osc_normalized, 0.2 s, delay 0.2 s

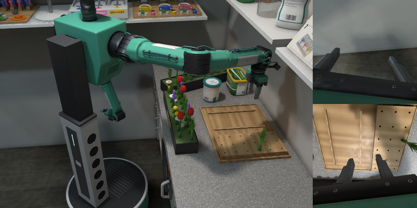R 367 -776 1151, -1 0 -100, -57 -82 0, 49. L 330 286 587, 24 87 -44, 59 -49 -64, 110. Base. Camera -894 -1175 1939, 65 52 -56, 62 -79 -2

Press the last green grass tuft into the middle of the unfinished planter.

[-0.212, -0.208, -0.010, 0.007, -0.004, 0.021, 0.11, 0.000, 0.000, 0.000, 0.000, 0.000, 0.000, -1.00, 0.000, 0.000, 0.000]
